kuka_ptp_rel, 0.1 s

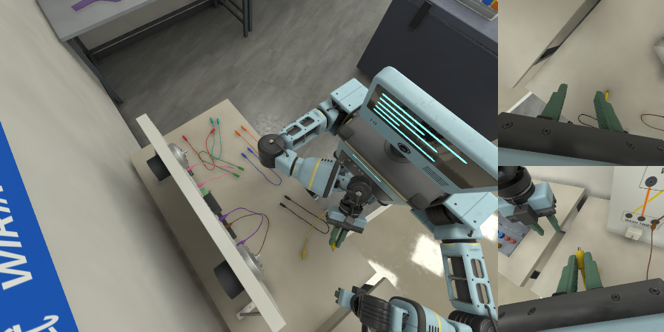R joints 113 7 -76 124 52 -91 76, 401 105 320, 61 43 -67, 58 -81 0, 12. L joints 109 53 -77 107 93 -101 87, 472 273 224, -2 -2 -100, 54 -84 0, 44. Torso joints 444. Base. Camera 657 -27 1133, -22 -30 -93, -80 60 -1

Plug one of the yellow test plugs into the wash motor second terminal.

R: PTP_REL {A1 1.91, A2 -1.07, A3 2.08, A4 -3.05, A5 1.93, A6 -1.38, A7 -0.82}
R: GRIP(0.2)
L: PTP_REL {A1 -0.84, A2 -0.96, A3 0.18, A4 -2.66, A5 1.82, A6 0.24, A7 1.57}
